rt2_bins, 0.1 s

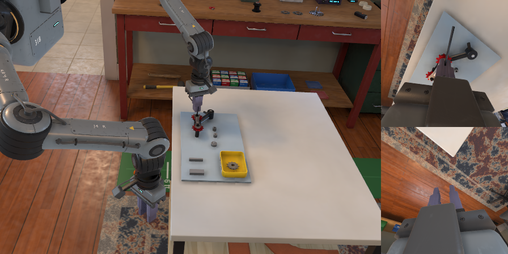R 480 -343 110, 0 0 -100, 81 -59 0, 25. L 552 258 95, 0 1 -100, 86 52 1, 3. Base. Camera 642 -1099 984, -6 81 -59, 99 13 7

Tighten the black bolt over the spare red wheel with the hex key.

0 128 128 128 128 128 128 187 128 128 130 128 128 132 255 128 128 128
